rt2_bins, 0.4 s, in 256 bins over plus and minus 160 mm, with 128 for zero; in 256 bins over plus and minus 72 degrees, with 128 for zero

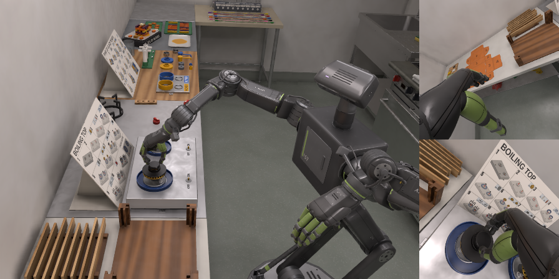R 622 -263 161, -1 -1 -100, 95 -30 0, 33, tips 15 22 125, 24 70 126, 6 70 126, -10 40 65, -21 39 59. L 333 375 353, 0 0 -100, -100 0 0, 96, tips 15 12 123, 21 -106 124, 4 -106 125, -13 -107 122, -28 -104 102. Base. Camera 831 933 1060, -28 -79 -55, -95 30 5

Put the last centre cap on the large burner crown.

0 128 128 128 128 128 128 219 128 132 128 128 125 128 128 126 128 128 128 128 128 128 128 128 128 128 128 128 128 0 128 128 128 128 128 128 128 128 128 128 128 128 128 128 128 128 128 128
